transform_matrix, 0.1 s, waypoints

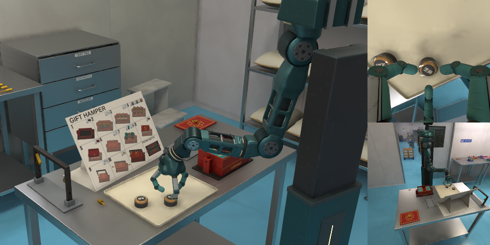R 275 338 48, 0 0 -100, -73 -68 0, 50, tips 0 -34 138, 29 17 138, -29 17 137. Base. Camera -916 1077 936, 77 -50 -40, -53 -84 4
matrix: 0.679 -0.734 0.001 0.275 -0.734 -0.679 -0.005 0.338 0.004 0.003 -1.000 0.048; gripper: 0.050; thumb: 0.000 -0.034 0.138; index: 0.029 0.017 0.138; middle: -0.029 0.017 0.137
base: 0.000 0.000 0.000

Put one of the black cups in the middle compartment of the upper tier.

matrix: 0.673 -0.739 0.001 0.276 -0.739 -0.673 -0.001 0.337 0.001 0.000 -1.000 0.041; thumb: 0.000 -0.033 0.138; middle: -0.029 0.017 0.138
base: -0.001 0.000 -0.001
